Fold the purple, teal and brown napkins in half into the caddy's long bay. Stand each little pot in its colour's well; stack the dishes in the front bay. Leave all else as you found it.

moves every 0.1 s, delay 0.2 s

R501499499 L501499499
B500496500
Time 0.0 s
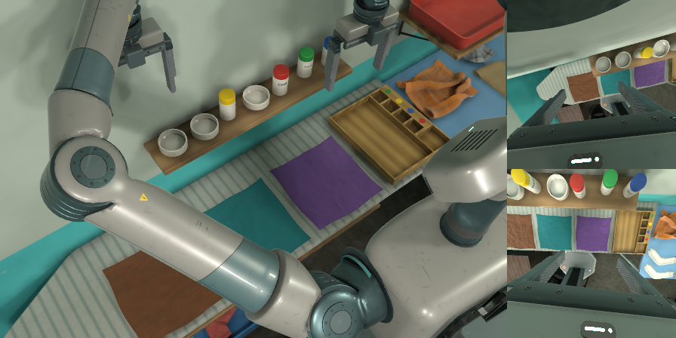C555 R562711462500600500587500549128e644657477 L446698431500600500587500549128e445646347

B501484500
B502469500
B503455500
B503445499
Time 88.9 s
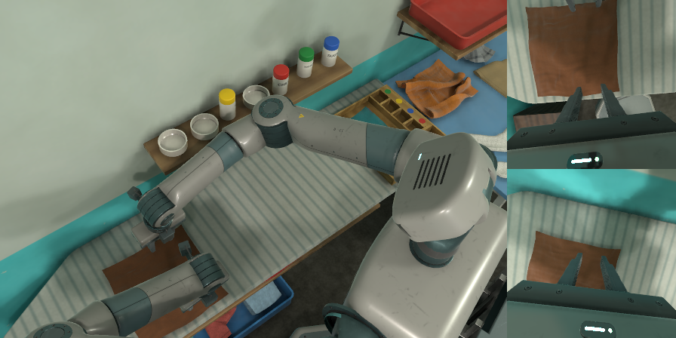C555 R441815407488598516578499562045e519729444 L469815367487598516578500562046e427709302

R486512494500504501500 L486513494500504501500e501516478
R489514496 L489515495
R492514497500502501500 L491514496500502500500
R494513498 L494513497500502500500
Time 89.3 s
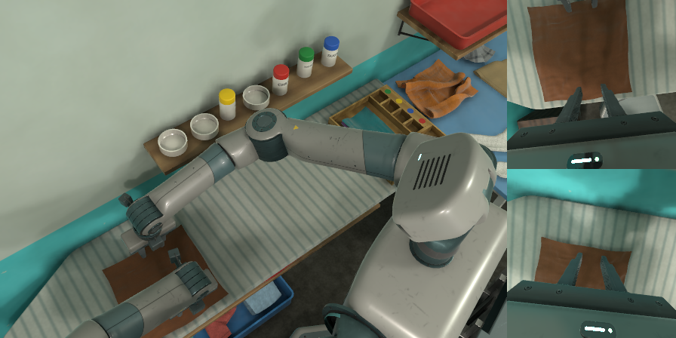C555 R436819404488598517581500558045e515732436 L463819364488598517581500558046e427712294

R497510498500501500500 L496510499
R498507499 L499507499
R500503500
hold
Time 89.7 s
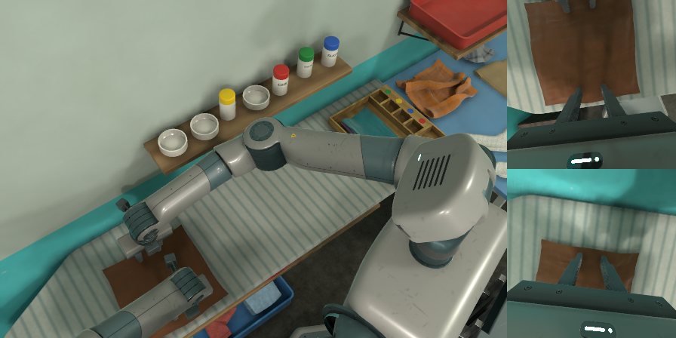C555 R433823403488598517582500557045e514735431 L461823363489598517582500557046e427715291

hold
R501499500
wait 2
L501500500
R502501500 L501501500
R502502500 L501502500
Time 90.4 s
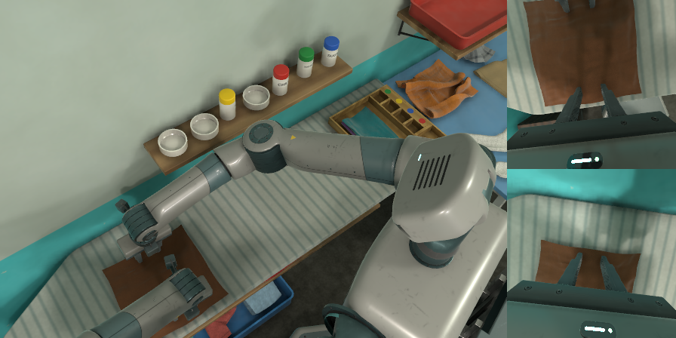C555 R433824403489598517582500557045e514735430 L461824363489598517582500557046e427716291

R502503500 L501503501
R501503500 L501503501
R501503500 L501503500
R501503500 L502503500
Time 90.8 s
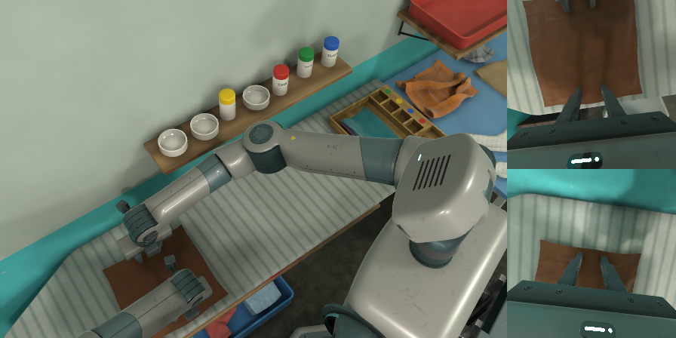C555 R433825403488598517582500557045e514736430 L460825363488598517582500557046e428716291

R502503500 L502503500500500500497
L502504500
L501503500
R501502500
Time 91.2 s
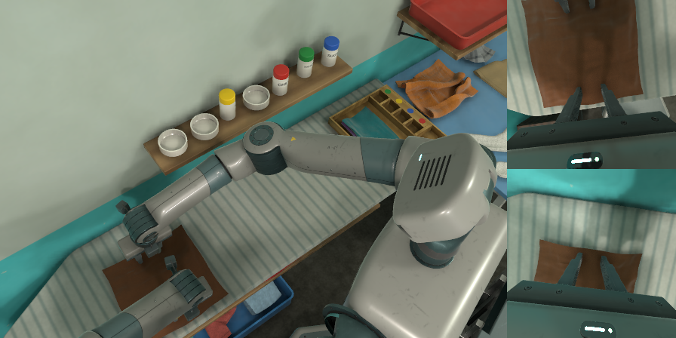C555 R433825403488598517582500557045e514736430 L460825364488598517582500557044e428717291

hold
L501502500
L501502500500500500503
hold
L501502499500500500497
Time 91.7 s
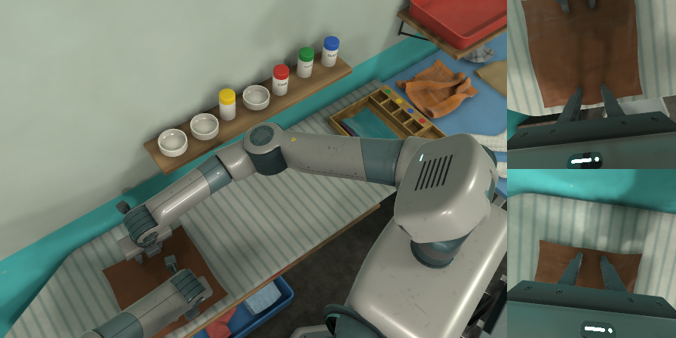C555 R433825403488598517582500557045e514736429 L460825364488598517582500557044e428717291

hold
hold
hold
hold
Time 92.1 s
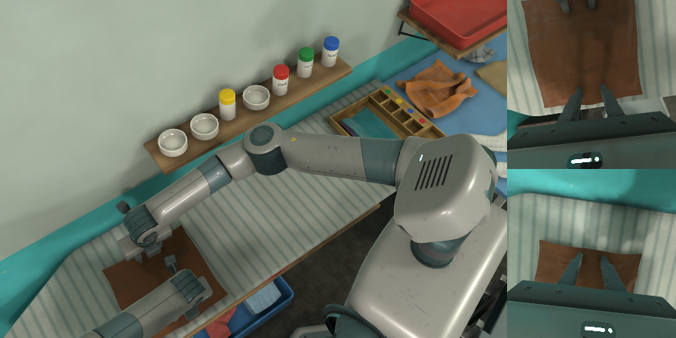C555 R433825403488598517582500557045e514736429 L460825364488598517583500556044e428717291

R502502500500500500494 L501502500500500500496
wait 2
R502501501
R502502501500501500495 L501502499500500500494
hold
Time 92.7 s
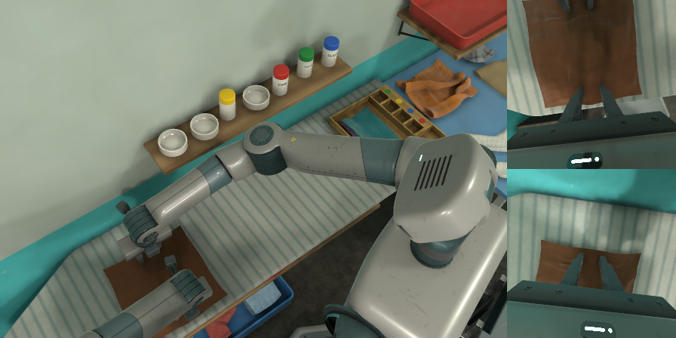C555 R433825403488598517582500557039e514736429 L460825364488598517583500556040e428717291

hold
R502502501500500500500
R502502500500500500495 L501502500500500500495
hold
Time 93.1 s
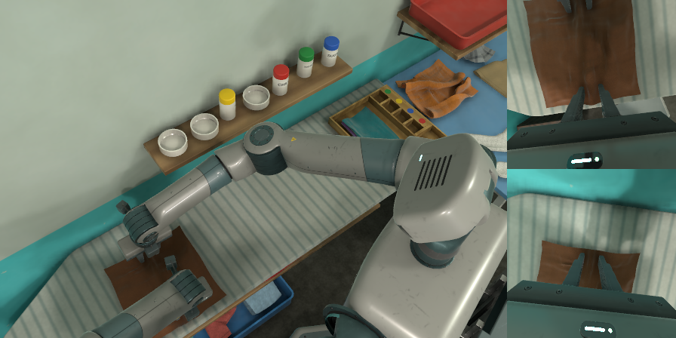C555 R433825403488598517583500556035e514736429 L460825364488598517583500556034e428717291

L502503500
hold
R502502500500500500494 L502502500500499500495
hold
hold
